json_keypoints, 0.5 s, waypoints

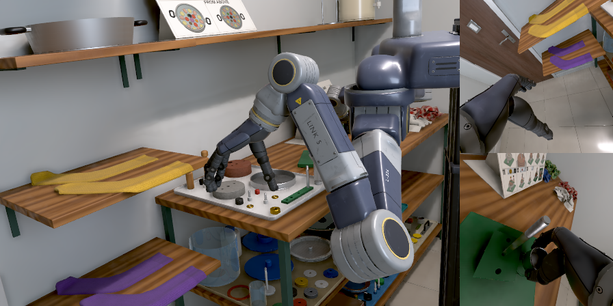R 271 -691 88, 0 0 -100, -18 -98 0, 43, tips 15 13 124, 24 69 125, 6 73 125, -10 43 56, -22 42 51. L 322 350 284, 0 0 -100, -100 0 0, 96, tips 15 12 123, 21 -106 124, 4 -106 125, -13 -107 122, -28 -104 102. Base. Camera 42 1071 567, 37 -89 -27, -93 -36 -9
{"right": {"points": [271.9, -692.0, 207.8, 277.0, -660.2, 88.0, 265.7, -722.6, 87.7], "thumb": [15.4, 12.9, 124.4], "index": [23.9, 69.4, 125.5], "middle": [6.0, 73.2, 125.0], "ring": [-10.5, 42.5, 55.8], "little": [-22.0, 41.6, 51.0]}, "left": {"points": [322.0, 349.7, 403.6, 263.7, 349.6, 283.7, 379.7, 349.6, 283.4], "thumb": [15.0, 12.0, 123.1], "index": [21.1, -105.7, 124.2], "middle": [4.0, -106.2, 125.3], "ring": [-12.6, -106.9, 121.5], "little": [-28.2, -104.4, 102.2]}, "base": [0.0, 0.0, 0.000]}

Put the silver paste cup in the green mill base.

{"right": {"points": [270.4, -692.4, 174.3, 274.6, -668.4, 54.3, 265.8, -716.5, 54.3], "thumb": [16.4, 31.7, 121.6], "index": [22.8, 60.1, 122.5], "middle": [5.9, 63.5, 122.2], "ring": [-10.7, 42.8, 55.4], "little": [-21.2, 40.6, 51.8]}, "left": {"points": [321.9, 350.9, 403.1, 263.6, 350.7, 283.2, 379.6, 350.7, 283.0]}, "base": [-0.2, 0.0, 0.000]}
